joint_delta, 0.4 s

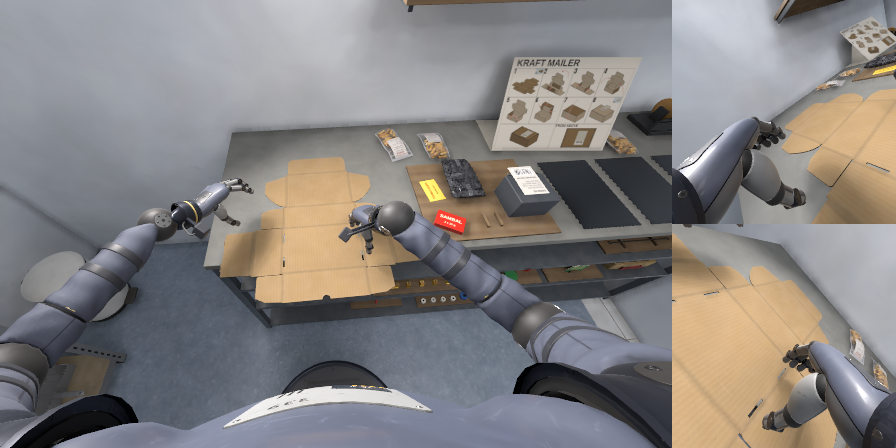R joints 23 27 -45 104 19 -71 31, 501 -99 867, -5 -1 -100, 95 31 -5, 83, tips 15 -2 125, 21 96 125, 4 96 125, -12 96 122, -28 97 106. L joints 22 46 -36 84 92 -22 -33, 599 233 903, 29 -40 -87, -82 37 -45, 83, tips 15 2 124, 21 -95 126, 4 -96 125, -12 -97 122, -27 -93 108. Torso joints 800. Base. Head -4 56. Camera 121 -4 1499, 56 -4 -83, -6 -100 0

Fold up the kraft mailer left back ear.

R502463455499472521486501t500500500i500499500m500500500r500500500l500500500 L497359676330741297073499t500500500i500500499m500500500r500500500l499496499 B500500500 E500500
